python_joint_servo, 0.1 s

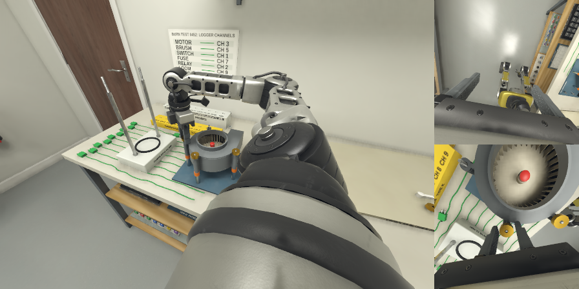R joints 53 84 -50 101 -92 94 140, 377 -461 155, 0 0 -100, -82 58 0, 35. L joints 155 41 -110 105 -38 102 -119, 300 164 442, 0 0 -100, 0 -100 0, 110. Torso joints 406. Base. Head -66 38. Camera 75 -79 492, 32 -72 -61, -91 -41 0
right.servo_j([0.927, 1.472, -0.866, 1.756, -1.614, 1.641, 2.449])
right.gripper.move(0.035)
left.servo_j([2.714, 0.710, -1.928, 1.834, -0.657, 1.789, -2.072])
left.gripper.move(0.110)
torso.move(0.406)
base.move(0.000, 0.000, 0.000)
head.move(-1.153, 0.662)

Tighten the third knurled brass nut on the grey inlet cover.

right.servo_j([0.921, 1.470, -0.855, 1.753, -1.614, 1.648, 1.950])
right.gripper.move(0.041)
head.move(-1.152, 0.662)
